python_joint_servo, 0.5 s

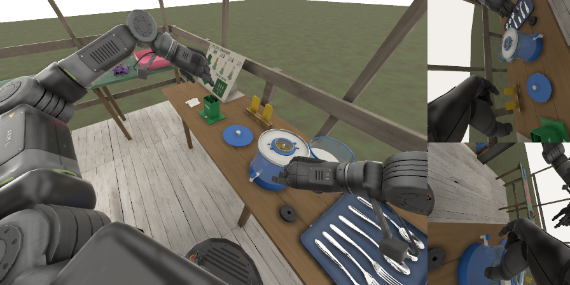R joints -48 131 47 135 92 -21 -30, 355 -83 189, 44 9 -90, -20 98 0, 49, tips 15 3 124, 15 90 126, 6 43 74, -10 39 64, -21 38 58. L joints 105 64 -83 91 118 -62 -80, 549 288 332, 60 -3 -80, 4 100 0, 45, tips 15 -6 125, 15 -87 126, 6 -44 74, -10 -41 65, -22 -39 60. Torso joints 267. Base. Head 24 45. Camera 96 34 575, 60 29 -75, 40 -91 -2
right.servo_j([-0.836, 2.285, 0.822, 2.363, 1.612, -0.368, -0.523])
right.gripper.move(0.049)
right.move_thumb(0.015, 0.003, 0.124)
right.move_index(0.015, 0.090, 0.126)
right.move_middle(0.006, 0.043, 0.074)
right.move_ring(-0.010, 0.039, 0.064)
right.move_little(-0.021, 0.038, 0.058)
left.servo_j([1.840, 1.126, -1.442, 1.580, 2.067, -1.090, -1.399])
left.gripper.move(0.045)
left.move_thumb(0.015, -0.006, 0.125)
left.move_index(0.015, -0.087, 0.126)
left.move_middle(0.006, -0.044, 0.074)
left.move_ring(-0.010, -0.041, 0.065)
left.move_little(-0.022, -0.039, 0.060)
torso.move(0.267)
base.move(0.000, 0.000, 0.000)
head.move(0.417, 0.786)

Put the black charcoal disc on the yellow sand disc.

right.servo_j([-0.998, 2.176, 0.569, 2.388, 1.223, -0.234, -0.465])
right.move_thumb(0.015, 0.003, 0.125)
right.move_middle(0.006, 0.044, 0.074)
right.move_ring(-0.010, 0.040, 0.066)
right.move_little(-0.021, 0.039, 0.059)
left.servo_j([1.839, 1.126, -1.442, 1.580, 2.066, -1.089, -1.399])
left.move_index(0.015, -0.088, 0.126)
